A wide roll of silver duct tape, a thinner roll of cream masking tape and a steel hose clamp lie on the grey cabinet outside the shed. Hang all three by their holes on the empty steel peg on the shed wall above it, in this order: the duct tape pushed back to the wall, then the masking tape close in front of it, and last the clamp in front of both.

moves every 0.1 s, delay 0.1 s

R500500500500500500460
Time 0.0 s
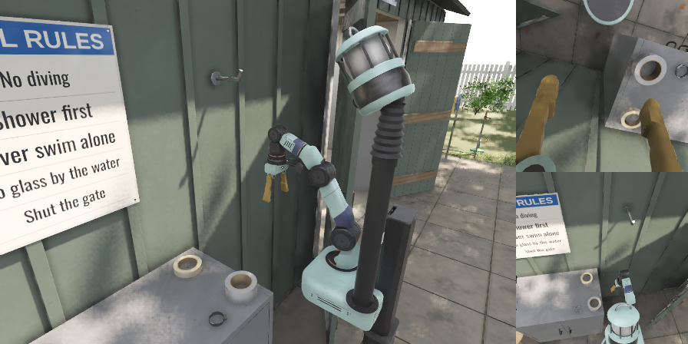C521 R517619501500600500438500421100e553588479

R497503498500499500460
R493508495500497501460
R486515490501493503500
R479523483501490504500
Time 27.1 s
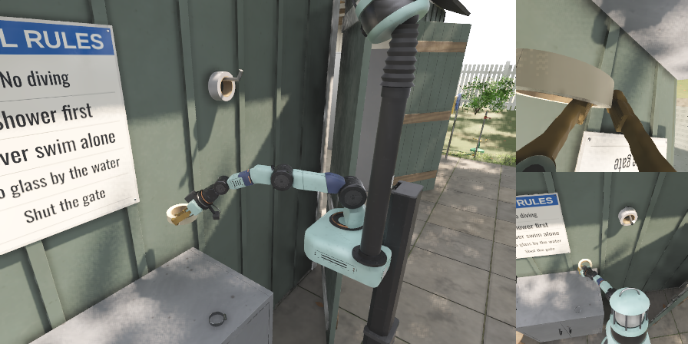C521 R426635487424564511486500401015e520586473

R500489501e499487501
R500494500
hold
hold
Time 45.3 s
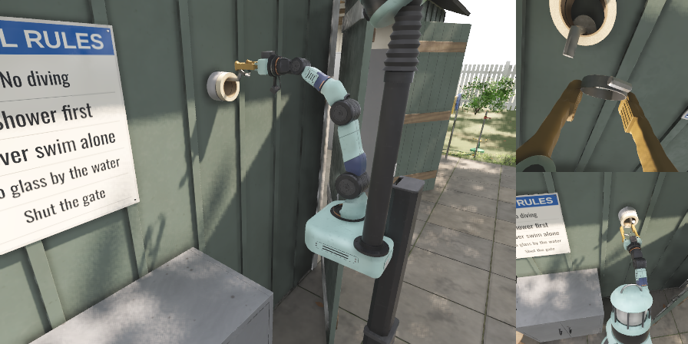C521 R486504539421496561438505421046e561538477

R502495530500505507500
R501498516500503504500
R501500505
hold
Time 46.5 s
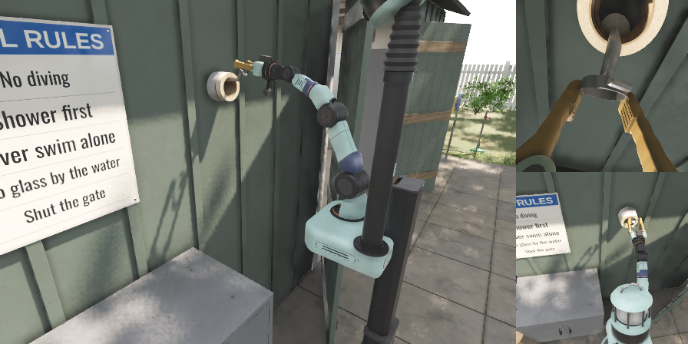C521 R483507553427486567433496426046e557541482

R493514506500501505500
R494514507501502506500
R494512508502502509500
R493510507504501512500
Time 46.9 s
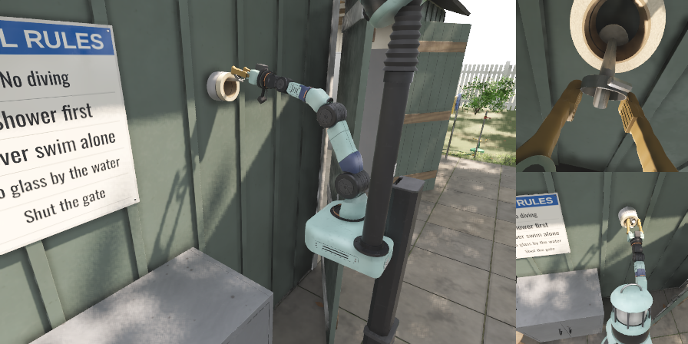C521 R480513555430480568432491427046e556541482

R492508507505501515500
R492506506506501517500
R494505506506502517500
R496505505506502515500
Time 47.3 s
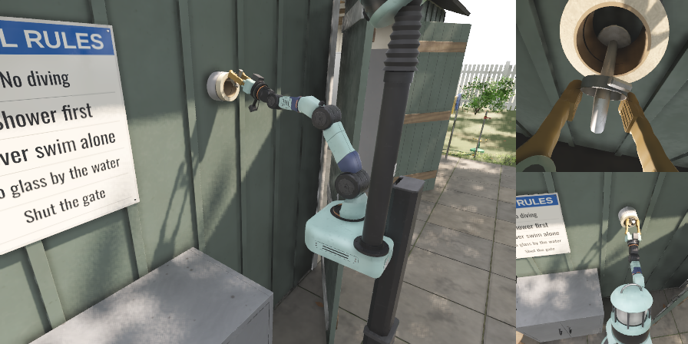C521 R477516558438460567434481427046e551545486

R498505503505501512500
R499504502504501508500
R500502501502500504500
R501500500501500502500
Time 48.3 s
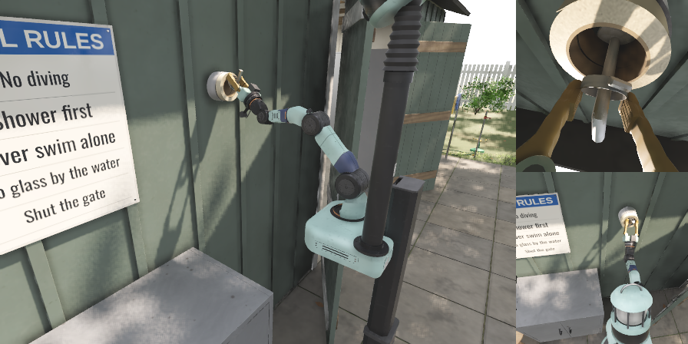C521 R476518559447446565436476427046e546549489

hold
hold
hold
hold
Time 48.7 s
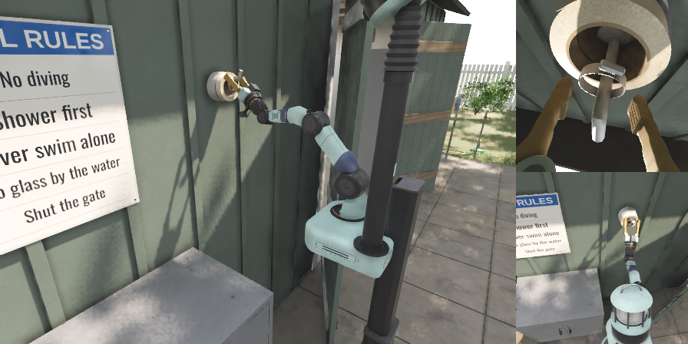C521 R476518559447446565436476427070e546549489

hold
hold
hold
R502503498
R505506494
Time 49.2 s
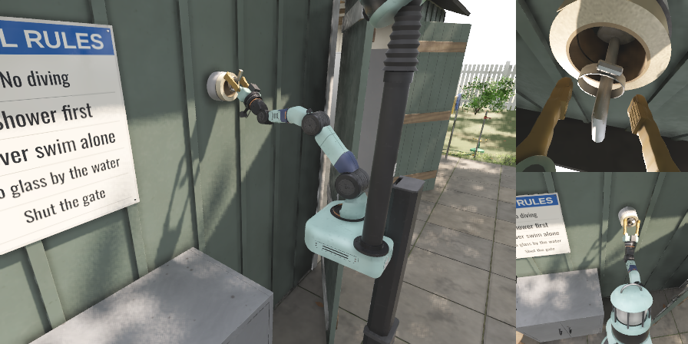C521 R476518559447446565436476427070e547548488

R510510488
R514515484499501500500
R518518481
R521519479
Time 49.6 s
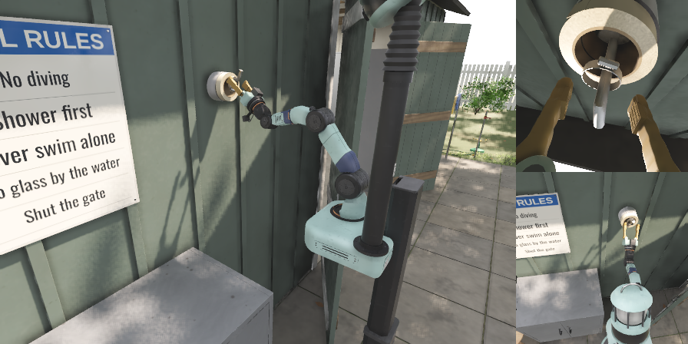C521 R480523554447446565436475427070e552544483

R523520478
R524518479500501500500
R520513484
R514509489
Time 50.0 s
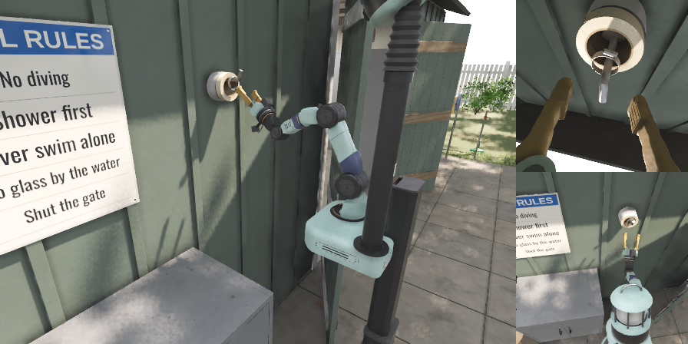C521 R490531545447446566435475428070e558539478

R507505495
R502501499
hold
hold
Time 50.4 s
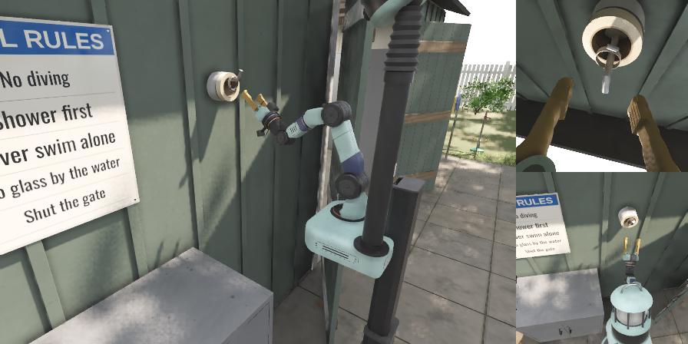C521 R493533543447446566435475428070e559539477

hold
hold
hold
hold
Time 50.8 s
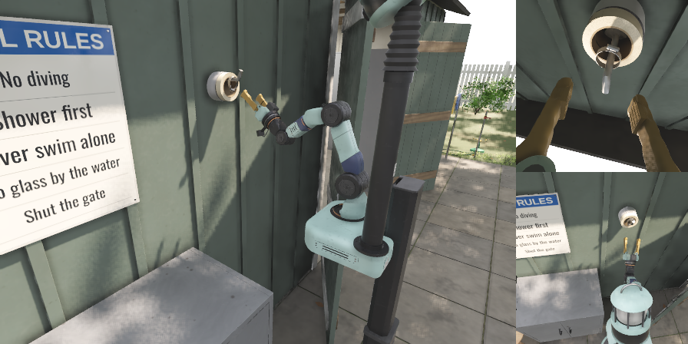C521 R493533543447446566435475428070e559539477

hold
hold
hold
hold
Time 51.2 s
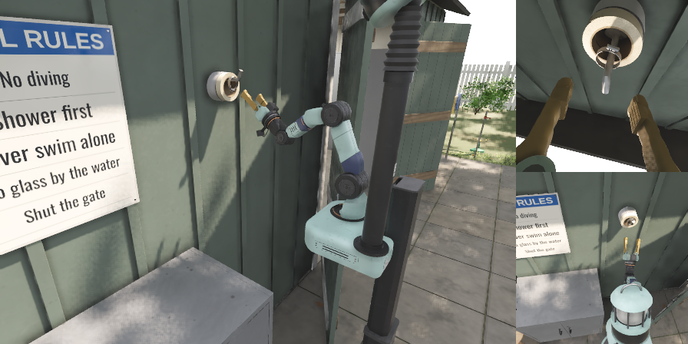C521 R493533543447446566435475428070e559539477

done
